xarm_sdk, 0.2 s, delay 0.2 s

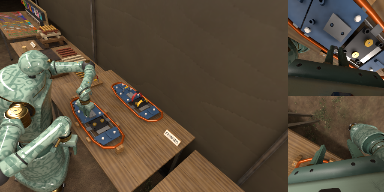R 358 -373 952, 0 -1 -100, -99 13 0, 66. L 419 -50 902, 1 1 -100, 84 -54 0, 15. Base. Camera 572 -970 1829, 19 76 -62, 98 -14 12
right.set_servo_cartesian([358.1, -372.6, 951.7, -179.9, -0.3, -97.6])
right.set_gripper_position(509)
left.set_servo_cartesian([419.1, -49.8, 902.0, 179.9, -0.5, 57.3])
left.set_gripper_position(113)
base.move(0.0, 0.0, 0.0)

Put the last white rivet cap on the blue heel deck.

right.set_servo_cartesian([358.3, -371.9, 951.9, -179.9, -0.3, -97.6])
left.set_servo_cartesian([410.3, -56.2, 890.5, 180.0, -0.2, 57.3])
left.set_gripper_position(0)
base.move(0.0, 0.2, 0.0)
